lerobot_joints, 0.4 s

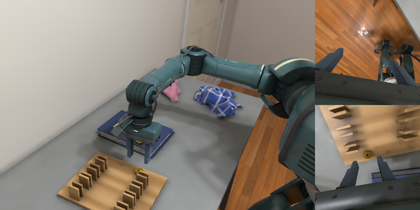R joints 92 32 -89 89 -89 92 -3, 500 -133 86, 0 0 -100, 88 -48 0, 44. L joints 25 128 -2 116 133 -96 19, 273 390 295, 0 0 -100, 0 -100 0, 110. Torso joints 262. Base. Camera 531 490 645, -10 -85 -52, -99 8 7
{"right_j1.pos": 91.6, "right_j2.pos": 31.7, "right_j3.pos": -89.3, "right_j4.pos": 89.4, "right_j5.pos": -88.5, "right_j6.pos": 91.9, "right_j7.pos": -3.5, "right_grip.pos": 40, "left_j1.pos": 25.1, "left_j2.pos": 128.2, "left_j3.pos": -2.4, "left_j4.pos": 116.3, "left_j5.pos": 132.8, "left_j6.pos": -96.0, "left_j7.pos": 19.1, "left_grip.pos": 100, "t1.pos": 261.7, "forward.pos": 0.0, "left.pos": 0.0, "turn_left.pos": 0.0}

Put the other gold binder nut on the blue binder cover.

{"right_j1.pos": 89.8, "right_j2.pos": 32.8, "right_j3.pos": -89.8, "right_j4.pos": 90.7, "right_j5.pos": -89.9, "right_j6.pos": 89.7, "right_j7.pos": -2.8, "right_grip.pos": 40, "left_j1.pos": 25.1, "left_j2.pos": 128.1, "left_j3.pos": -2.4, "left_j4.pos": 116.2, "left_j5.pos": 132.8, "left_j6.pos": -96.0, "left_j7.pos": 19.0, "left_grip.pos": 100, "t1.pos": 261.7, "forward.pos": -0.1, "left.pos": 0.0, "turn_left.pos": 0.0}
